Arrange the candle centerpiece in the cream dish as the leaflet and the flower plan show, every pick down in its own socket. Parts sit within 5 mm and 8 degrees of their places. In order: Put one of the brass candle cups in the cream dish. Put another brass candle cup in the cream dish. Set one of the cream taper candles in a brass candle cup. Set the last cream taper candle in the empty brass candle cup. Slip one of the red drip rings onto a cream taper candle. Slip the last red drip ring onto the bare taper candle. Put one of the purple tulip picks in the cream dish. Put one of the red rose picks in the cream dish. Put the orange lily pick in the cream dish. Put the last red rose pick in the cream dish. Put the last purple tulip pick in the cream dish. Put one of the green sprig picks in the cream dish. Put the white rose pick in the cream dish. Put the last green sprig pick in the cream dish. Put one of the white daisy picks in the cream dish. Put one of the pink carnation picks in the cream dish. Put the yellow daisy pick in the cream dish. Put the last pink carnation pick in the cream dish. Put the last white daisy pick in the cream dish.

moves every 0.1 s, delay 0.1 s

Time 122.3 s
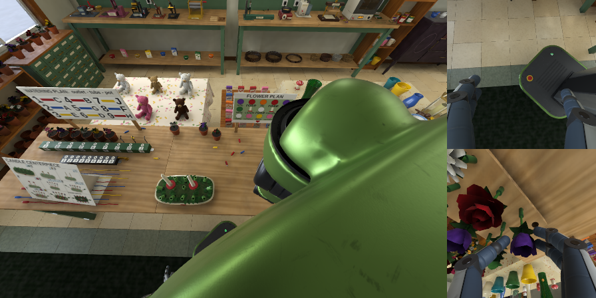C558 R613701372518596523420500560037t500473645i512527647m488527646e545652293 L433775212506589545598503482126t500575645i512426647m488426647e460655203 E458557

R492463498500498500500
R477463497500493500500
R460467496499489500500
R445474495499485501500
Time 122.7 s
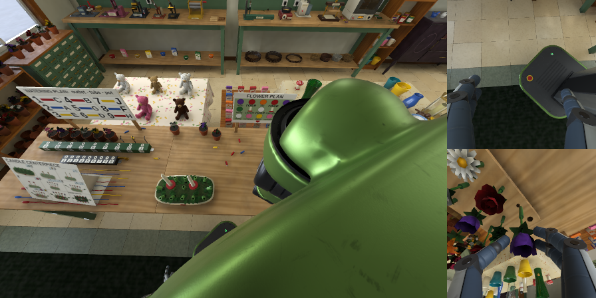C558 R609690372517596524417500556037t500472645i512527647m488527646e544653293 L433775212506589545598503482126t500575645i512426647m488426647e460655203 E458557

R436482494499484501500
R432489493499484501500
R431494492499484501500
R431496492499483501500
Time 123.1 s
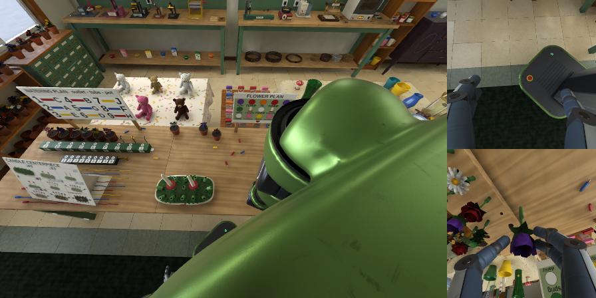C558 R587683371512596525409501540037t500472645i512527647m488527646e536655285 L433775212506589545598503482126t500575645i512426647m488426647e460655203 E458557

R430498493499483502500
R430499493499483502500
R430499494499484502500
R430499494499484502500
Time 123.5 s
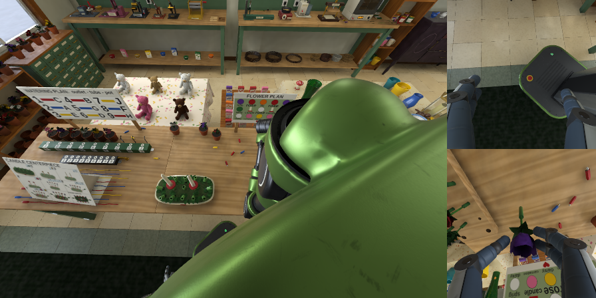C558 R560682369505596526402500519037t500472645i512527647m488527646e531656273 L433775212506589545598503482126t500575645i512426647m488426647e461655203 E458557

R429499495499484502500
R429500495499484502500
R429500495499484501500
R430500495499484501500
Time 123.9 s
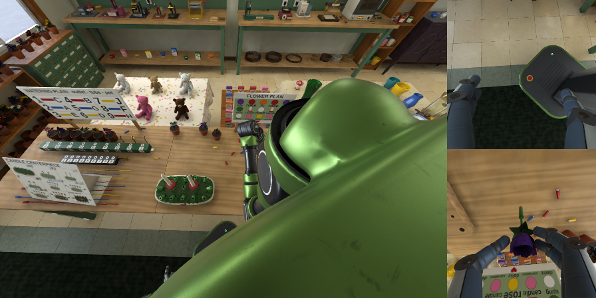C558 R539682368500597525400500503037t500473645i512527647m488527646e531656270 L433775212506589545598503482126t500575645i512426647m488426647e461655203 E458557

R429501494498483501500
R429501494498483502500
R428501493498484502500
R429500493499484502500
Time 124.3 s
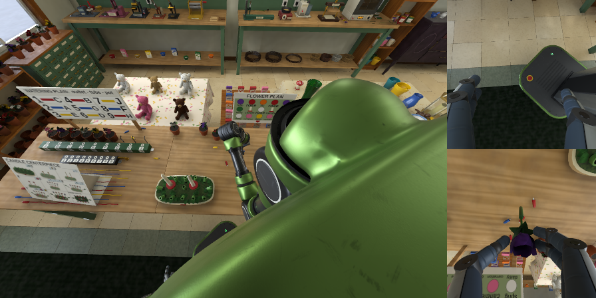C558 R511681367495597522402499482037t500472645i512527647m488527646e530656272 L433775212506589545598503482126t500575645i512426647m488426647e461655203 E458557

R429500493499484501500
R428501494499483501500
R428501494498483501500
R428500494498484502500
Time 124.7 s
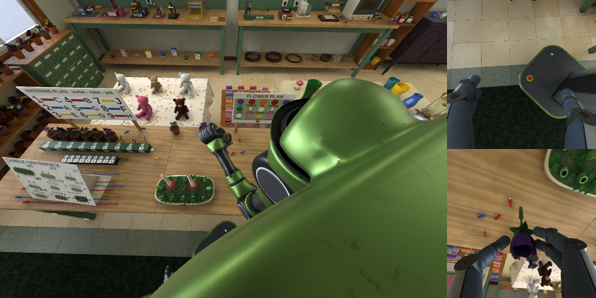C558 R490681365491598520406499465037t500472645i512527647m488527646e528656276 L433775212506589545598503482126t500575645i512426647m488426647e461655203 E458557

R428499493497484502500
R428499493497485501500
R429499492497485501500
R429498492497485500500
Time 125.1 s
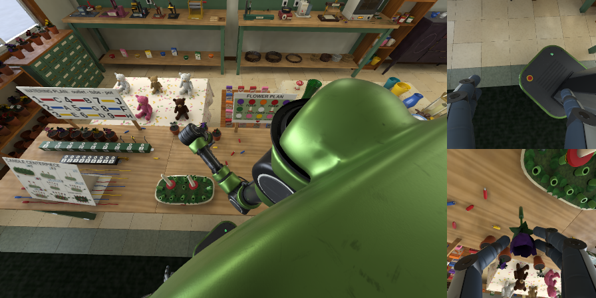C558 R466681363487598515414496449037t500472645i512527647m488527646e519655284 L433775212506589545598503482126t500575645i512426647m488426647e461655203 E458557

R429497491496486500500
R429497491495487499500
R430496489494488498500
R430495488494488497500
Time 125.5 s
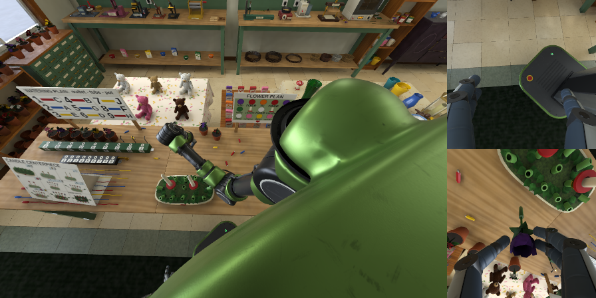C558 R441681361487599507424494436037t500472645i512527647m488527646e505650291 L433775212506589545598503482126t500575645i512426647m488426647e461655203 E458557

R430495487493489497500
R430495486492490496500
R432497484491490495500
R437501482491491494500
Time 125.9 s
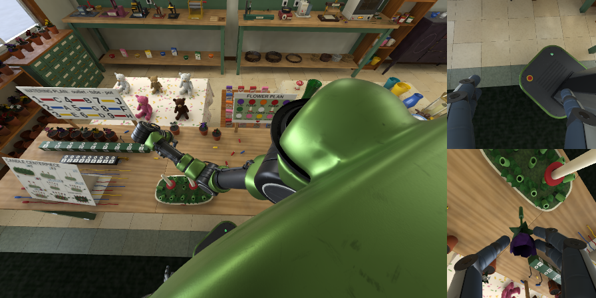C558 R417679357491600497432492427037t500472645i512527647m488527646e487641298 L434775212506589545598503482126t500575645i512426647m488426647e461655203 E458557

R443507480491493493500
R457514479493495494500
R473519479494497495500
R488518483i500492498m500494499
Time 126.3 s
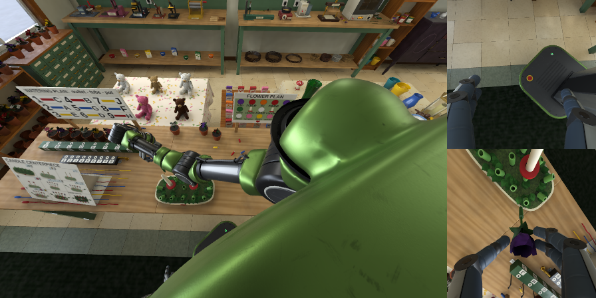C558 R398682351500599486438490423037t500472645i512527647m488527646e468625303 L434775212506589545598503482126t500575645i512426647m488426647e461655203 E458557

R498510489498499499500
R502503494
hold
hold
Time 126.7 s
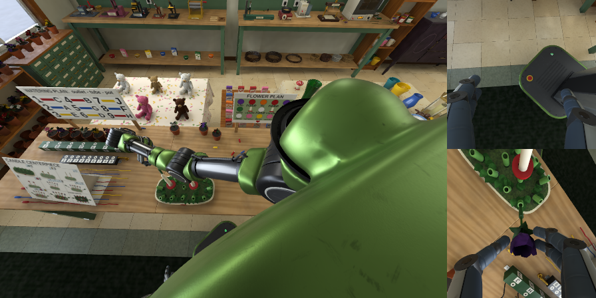C558 R396686348502599483438488422037t500473645i512527647m488527646e464620303 L434775212506589545598503482126t500575645i512426647m488426647e461655203 E458557

hold
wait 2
R502497499
hold
hold
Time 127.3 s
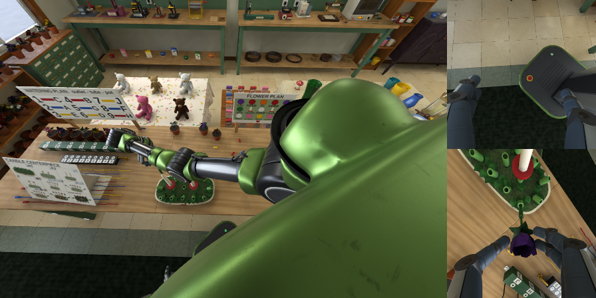C558 R396686348503599483438488422037t500473645i512527647m488527646e464620303 L434775212506589545598503482126t500575645i512426647m488426647e461655203 E458557

hold
hold
R503498497501500501500
R503500496
R503501495
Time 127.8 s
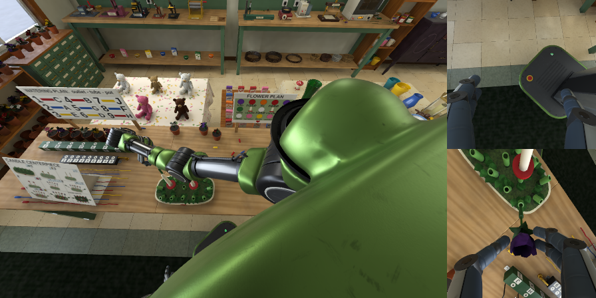C558 R396687348503599483438488422037t500473645i512527647m488527646e464620303 L434775212506589545598503482126t500575645i512426647m488426647e461655203 E458557

R503502495501500501500
R503503495
R504504496
R504504495
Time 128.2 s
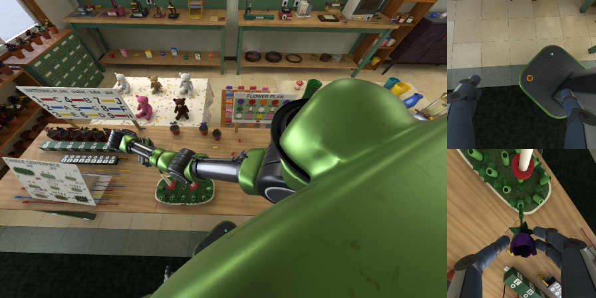C558 R397688348502599484438488422037t500473645i512527647m488527646e465621302 L434775212506589545598503482126t500575645i512426647m488426647e461655203 E458557

R505505495
R504505495
R504505495
R504505495
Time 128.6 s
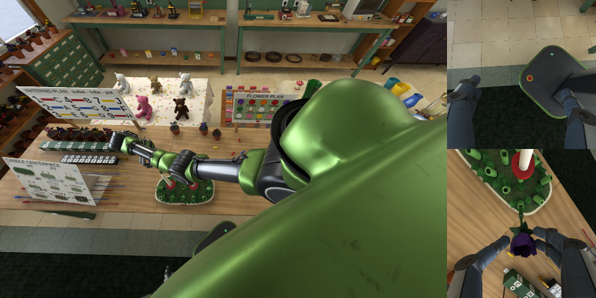C558 R397690347502599484438488422037t500473645i512527647m488527646e465622302 L434775212506589545598503482126t500575645i512426647m488426647e461655203 E458557

R505505495
R505505495
R505504495
R504504495
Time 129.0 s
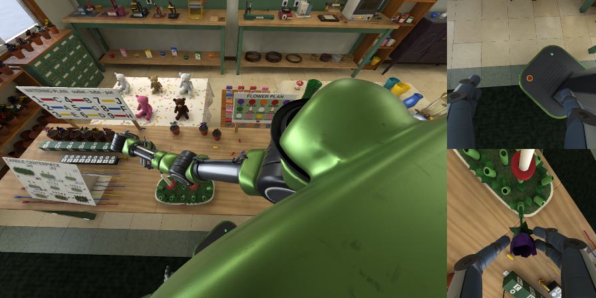C558 R398693346502599484438488422037t500473645i512527647m488527646e466623301 L434775212506589545598503482126t500575645i512426647m488426647e461655203 E458557

R504505495
R504505495
R505505495
R505505495
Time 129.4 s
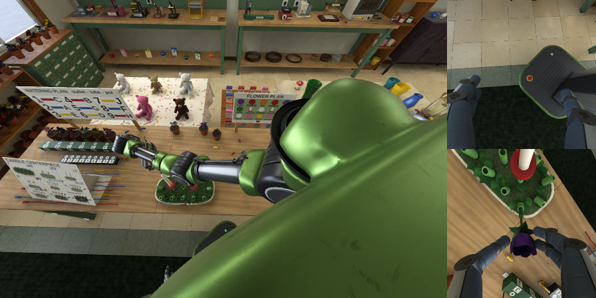C558 R398695345502599484438488422037t500473645i512527647m488527646e466623301 L434775212506589545598503482126t500575645i512426647m488426647e461655203 E458557

R505503495
hold
hold
hold
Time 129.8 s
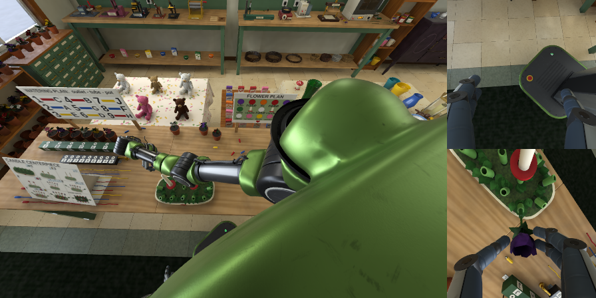C558 R399696345502599484438488422037t500472645i512527647m488527646e467624301 L434775212506589545598503482126t500575645i512426647m488426647e461655203 E458557

Rt500505499i500495499m500496500
Rt500501500i500499500m500499500
Rt500499500i500501500m500501500
Rt500498500i500502500m500502500
Rt500497500i500504500m500504500
Rt500495500i500506500m500506500
Rt500490500i500510500m500510500
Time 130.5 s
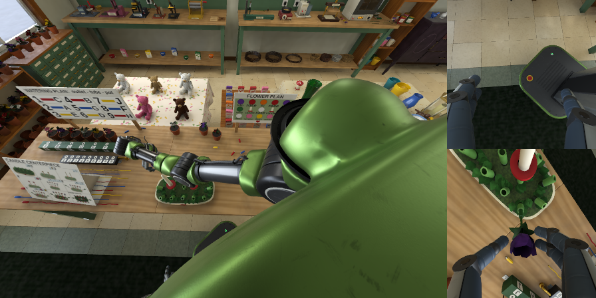C558 R399696345502599484438488422043t500469645i512530647m488530647e467624301 L434775212506589545598503482126t500575645i512426647m488426647e461655203 E458557

hold
hold
hold
R502495499
R499484503
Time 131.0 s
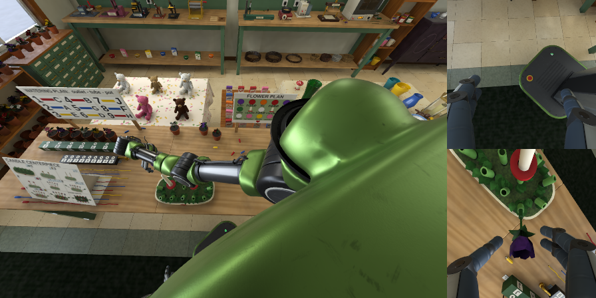C558 R399696345502599484438488422061t500460645i512539647m488539647e467624301 L434775212506589545598503482126t500575645i512426647m488426647e461655203 E458557

R498473508501500501500
R502466512502501502500
R513466513504502504500
R530473513506503505500
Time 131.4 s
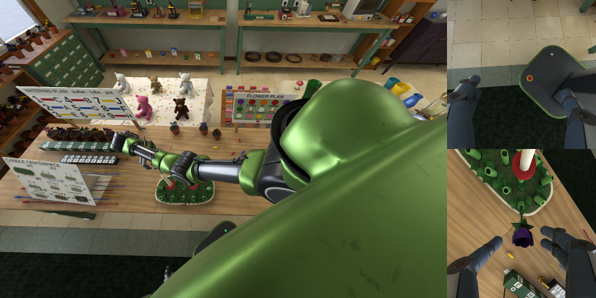C558 R398689347501599485438488422061t500460645i512539647m488539647e467624302 L434775212506589545598503482126t500575645i512426647m488426647e462655203 E458557

R546481512508504506500
R559489511509505507500
R566495508509507507500
R569500506508508506500
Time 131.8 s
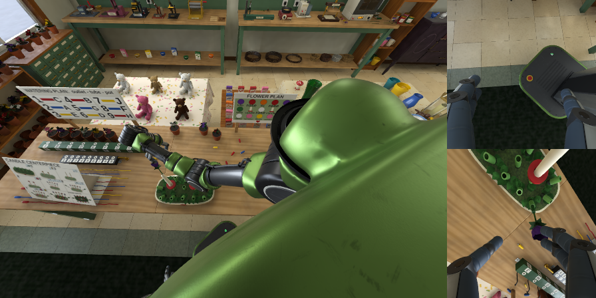C558 R413681353491599494435490425061t500460645i512539647m488539647e486640297 L434775212506589545598503482126t500575645i512426647m488426647e461655203 E458557

R570502504508509504500
R570504503507509503500
R570504502507510502500
R569503501506511502500
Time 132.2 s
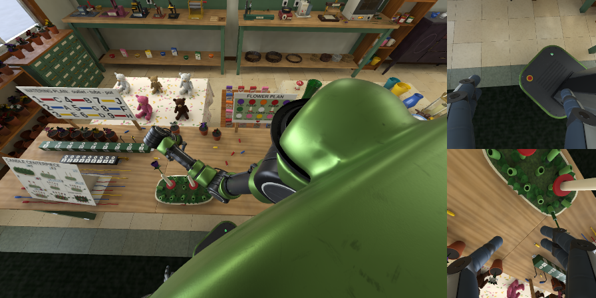C558 R434681355486599503429492430061t500460645i512539647m488539647e500649292 L434775212506589545598503482126t500575645i512426647m488426647e461655203 E458557

R569502500505512501500
R569502499504512501500
R569502499503513500500
R568501498503514499500
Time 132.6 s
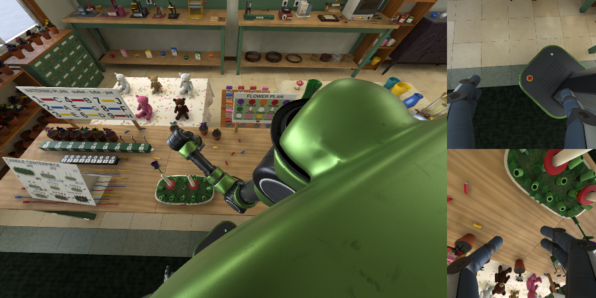C558 R458682357484598511420494440061t500460645i512539647m488539647e517654283 L434775212506589545598503482126t500575645i512426647m488426647e461655203 E458557

R568500498503515499500
R568500498503515499500
R569500498502515499500
R569499498502515498500
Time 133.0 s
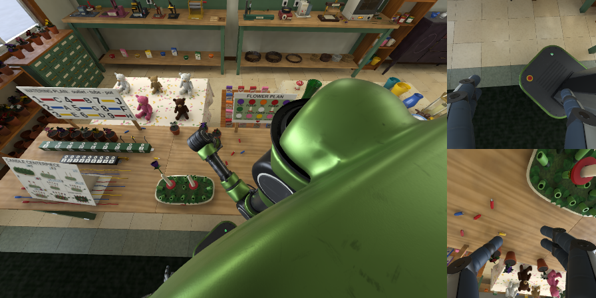C558 R481682357486598517411496454061t500460645i512539647m488539647e529656274 L434775212506589545598503482126t500575645i512426647m488426647e461655203 E458557

R569499499501515498500
R568499499502515498500
R568499500502515499500
R568499499502515499500
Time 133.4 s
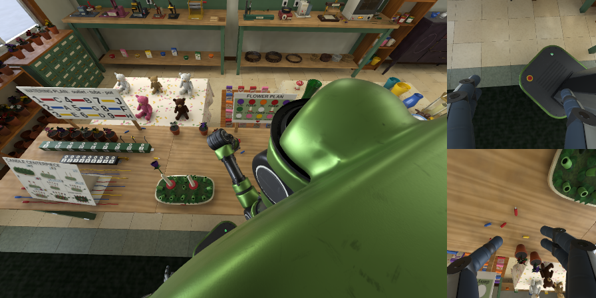C558 R505681357491597520404497471061t500460645i512539647m488539647e534656266 L433775212506589545598503482126t500575645i512426647m488426647e461655203 E458557

R569499498501515499500
R569500497501515498500
R569500497502515498500
R569500497502515498500
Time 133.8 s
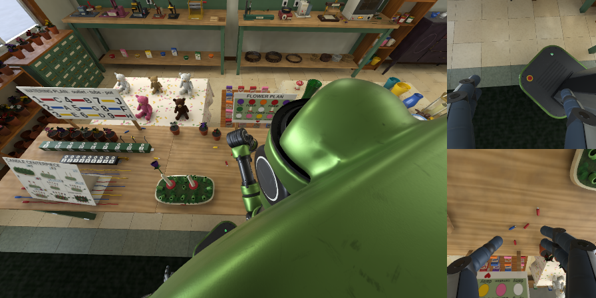C558 R528681357495597523401498488061t500460645i512539647m488539647e534655259 L433775212506589545598503482126t500575645i512426647m488426647e461655203 E458557

R570500497502515498500
R570500496501515498500
R570500497501515498500
R569500497501515498500
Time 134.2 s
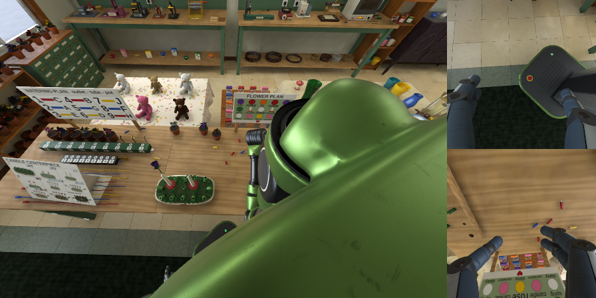C558 R555681356501597525400499508061t500460645i512539647m488539647e529655259 L433775212506589545598503482126t500575645i512426647m488426647e461655203 E458557

R570500498502514498500
R570501498502514498500
R570501498501514498500
R570504498501515499500
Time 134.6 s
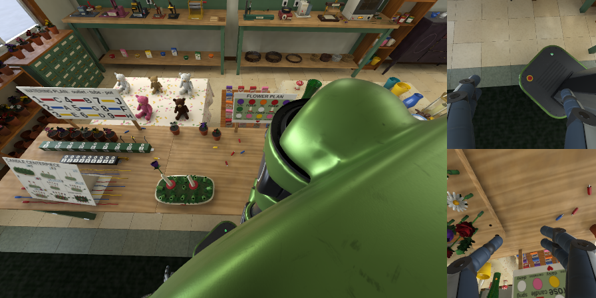C558 R575681356506596527403499522061t500460645i512539647m488539647e528656265 L433775212506589545598503482126t500575645i512426647m488426647e461655203 E458557

R569507498501515499500
R567513498501515499500
R562519498501514499500
R548525498501511499500
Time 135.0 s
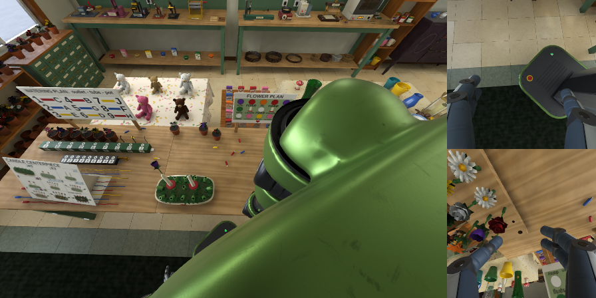C558 R599683355511596526408500539061t500460645i512539647m488539647e533656275 L433775212506589545598503482126t500575645i512426647m488426647e461655203 E458557

R532526498501508499500
R516520499
R507510499
hold
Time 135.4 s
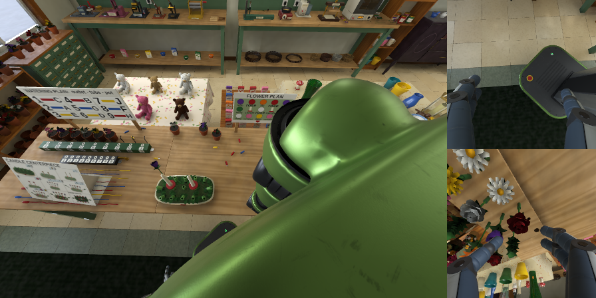C558 R612691355514596526413500549061t500460645i512539647m488539647e537656280 L433775212506589545598503482126t500575645i512426647m488426647e460655203 E458557

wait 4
R501501498
hold
hold
hold
R501508498
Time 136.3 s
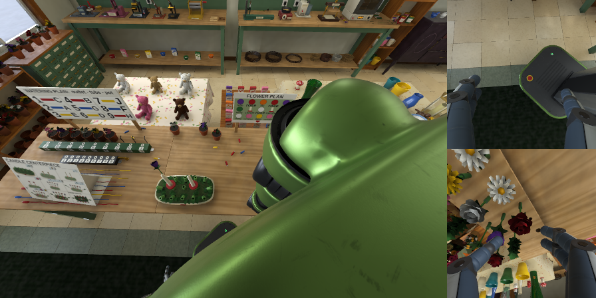C558 R613692355515595526413500549061t500460645i512539647m488539647e537656280 L433775212506589545598503482126t500575645i512426647m488426647e460655203 E458557

R502516497500501500500
R502522497
R501523497
R500523498
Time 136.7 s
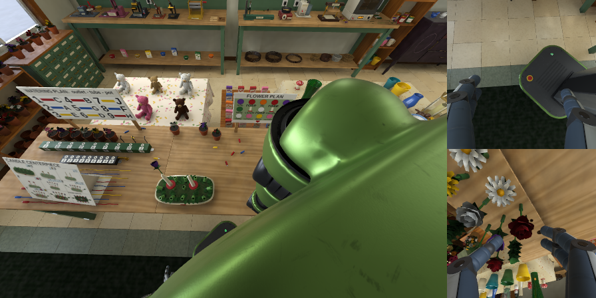C558 R613696355515596526413500550061t500460645i512539647m488539647e537656280 L433775212506589545598503482126t500575645i512426647m488426647e460655203 E458557

R500522498
R500515498
hold
hold
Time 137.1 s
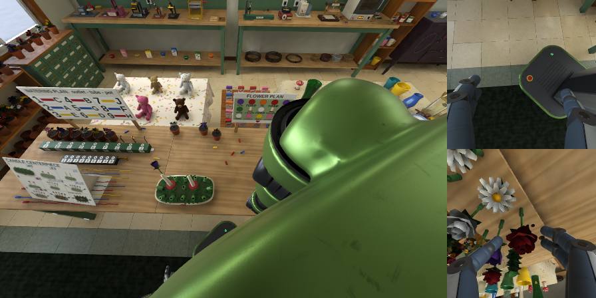C558 R613703355515596526413500550061t500460645i512539647m488539647e537656279 L433775212506589545598503482126t500575645i512426647m488426647e460655203 E458557

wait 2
Rt500505500i500495500m500495500
hold
Rt500505500i500495500m500495500
Rt500505500i500495500m500495500
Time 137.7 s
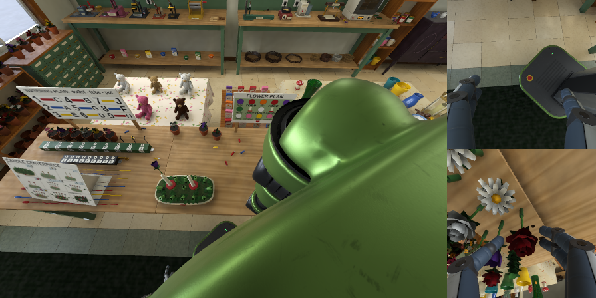C558 R613704355515596526413500550055t500463645i512536647m488536647e536656279 L433775212506589545598503482126t500575645i512426647m488426647e460655203 E458557

Rt500505500i500495500m500495500
Rt500505500i500495500m500494500
Rt500499500i500494500m500500499
Rt500502499i500498499m500498499
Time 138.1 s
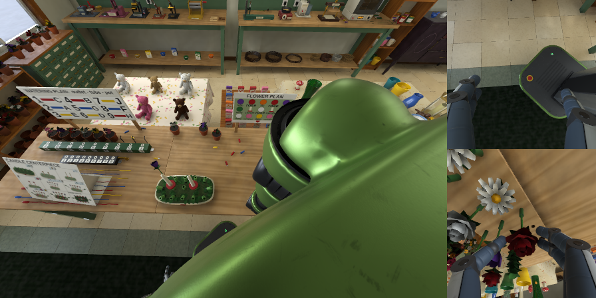C558 R613704355515596526413500550048t500467646i512531647m488533647e536656279 L433775212506589545598503482126t500575645i512426647m488426647e460655203 E458557

Rt500506499i500496499m500495499
Rt500511498i500495499m500493499
R500495498i500494499
R500484498m500493499
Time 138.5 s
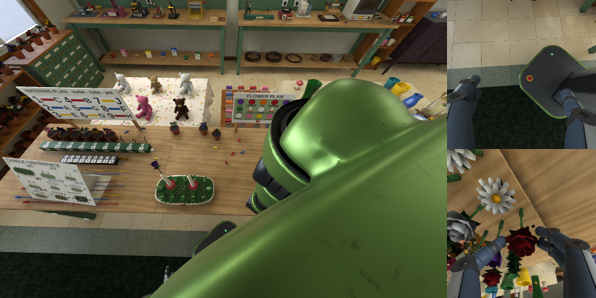C558 R613704355515596526413500550046t500468645i512531647m488532647e536656279 L433775212506589545598503482126t500575645i512426647m488426647e460655203 E458557

R500473498i500493499m500492499
R498465499500499500500
R488464498499496501500
R473465499499492501500
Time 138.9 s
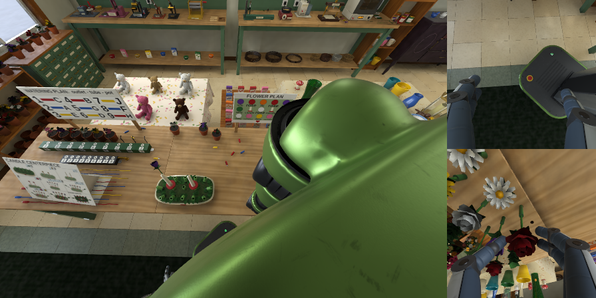C558 R613696355515595526413500550046t500468645i512531647m488532647e537656279 L433775212506589545598503482126t500575645i512426647m488426647e460655203 E458557

R457470499498488502500
R445476499498485502500
R438483498498484502500
R435489498499483502500
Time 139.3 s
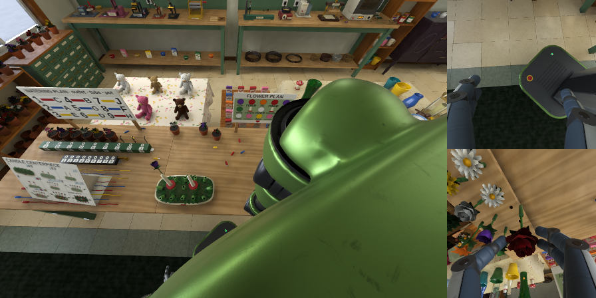C558 R600685355511596525408500539046t500468645i512530647m488532647e533656276 L433775212506589545598503482126t500575645i512426647m488426647e460655203 E458557

R434494498499484502500
R433496498498484502500
R433497498498484503500
R433497499498484503500
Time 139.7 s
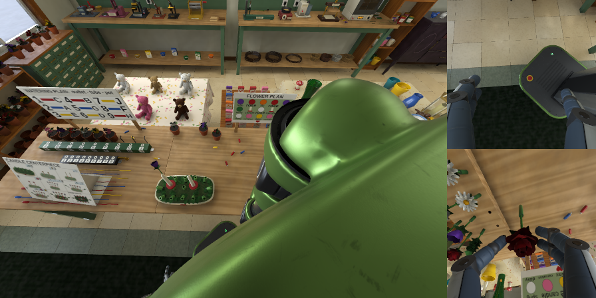C558 R577682355505597525402499521046t500468645i512530647m488532647e528656266 L433775212506589545598503482126t500575645i512426647m488426647e460655203 E458557

R433498500498484503500
R433498500498484503500
R433498500498484503500
R433498500498484503500
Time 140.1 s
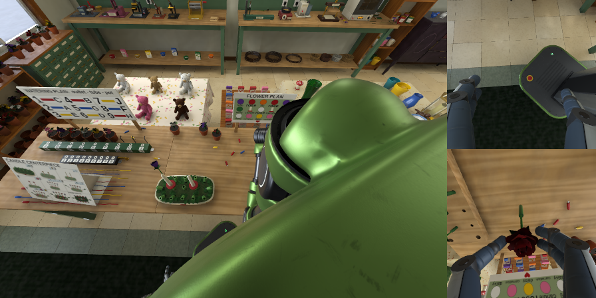C558 R554680356498597522400498502046t500468645i512530647m488532647e529655260 L433775212506589545598503482126t500575645i512426647m488426647e461655203 E458557

R433499500498484502500
R432499499499484502500
R432499499499484503500
R432499498499484503500
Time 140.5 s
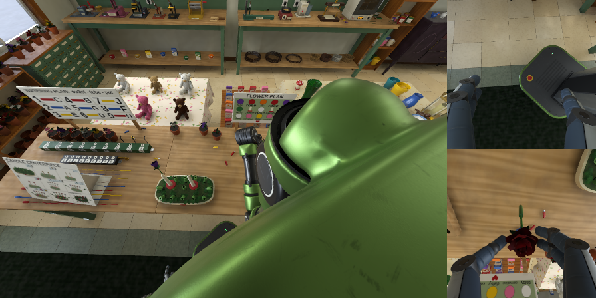C558 R531680356493598519401496484046t500468645i512530647m488532647e533655260 L433775212506589545598503482126t500575645i512426647m488426647e461655203 E458557

R432499498498483503500
R432500498498483503500
R432500499498483503500
R431499499499484503500
